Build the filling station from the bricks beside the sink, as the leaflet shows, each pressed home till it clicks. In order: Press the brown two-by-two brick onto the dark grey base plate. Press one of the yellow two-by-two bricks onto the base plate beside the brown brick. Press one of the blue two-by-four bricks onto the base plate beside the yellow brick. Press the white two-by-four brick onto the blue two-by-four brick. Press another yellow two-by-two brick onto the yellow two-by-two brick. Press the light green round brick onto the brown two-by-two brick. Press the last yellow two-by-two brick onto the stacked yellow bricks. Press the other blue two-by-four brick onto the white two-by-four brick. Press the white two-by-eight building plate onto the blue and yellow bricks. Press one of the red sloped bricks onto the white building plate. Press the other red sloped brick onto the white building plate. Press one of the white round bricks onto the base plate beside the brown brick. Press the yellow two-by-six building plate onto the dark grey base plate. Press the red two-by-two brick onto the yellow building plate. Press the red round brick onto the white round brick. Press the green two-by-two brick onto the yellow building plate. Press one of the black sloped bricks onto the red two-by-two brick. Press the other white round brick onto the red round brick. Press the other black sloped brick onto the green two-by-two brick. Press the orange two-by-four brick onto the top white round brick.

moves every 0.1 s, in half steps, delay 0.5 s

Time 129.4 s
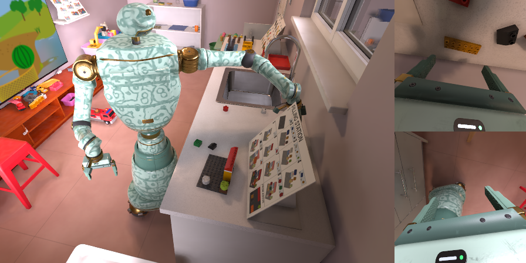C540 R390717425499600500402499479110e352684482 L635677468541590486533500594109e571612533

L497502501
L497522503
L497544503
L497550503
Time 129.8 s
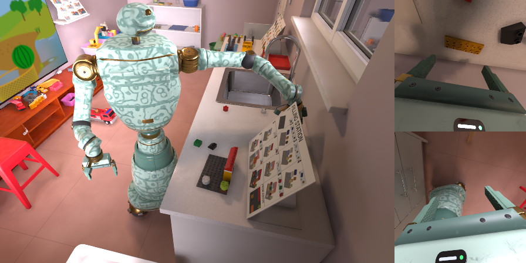C540 R390717425499600500402499479110e352684482 L635677467541590485533500594109e571613532

L497540501
L498522499
L498508499
L499502502
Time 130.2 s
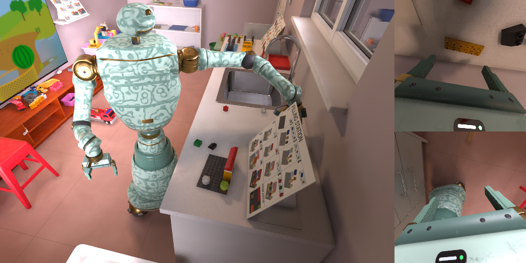C540 R390717425499600500402500479110e352684482 L635679467541590485533500594109e571613532

hold
hold
hold
L500500500500498500460
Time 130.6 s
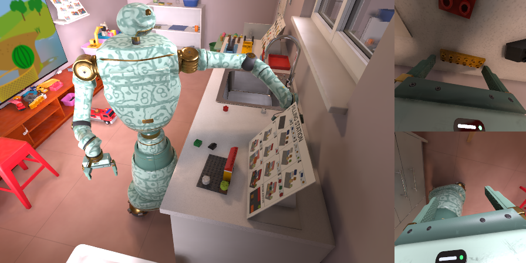C540 R390717425499600500402499479110e352684482 L635688467541590485533500594109e571615530

L500500500500498500460
L500498500500500500460
L499498502500502500490
L495486502500500500490
L488462504500500500490
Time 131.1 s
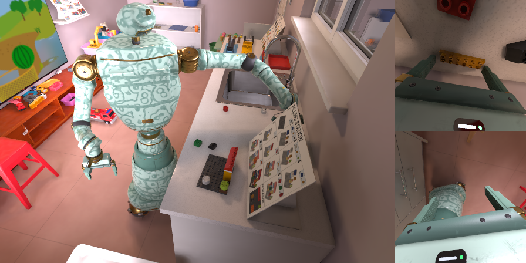C540 R390717425499600500402499479110e352684482 L635689467541590485533500594109e571615530

L465444511
L432438524
L408444533
L396456537e478482580
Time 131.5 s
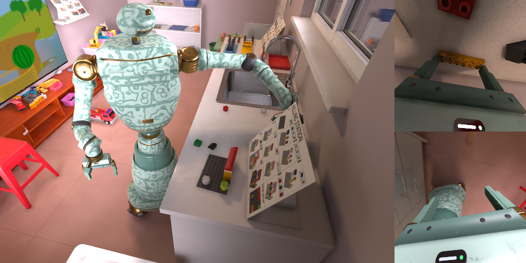C540 R390717425499600500402499479110e352684482 L634688468541590486533500594095e571615530

L389466538e475484570
L388472536e475480561
L385472528e478482547
L381472511e487486527
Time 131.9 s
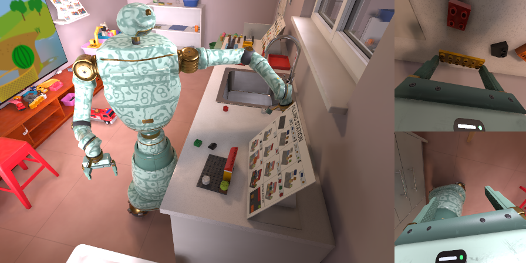C540 R390717425499600500402499479110e352684482 L624676471542590485533500594095e570610539

L382478488e502494494
L389484460e521506455
L400488437e534518419
L409492421
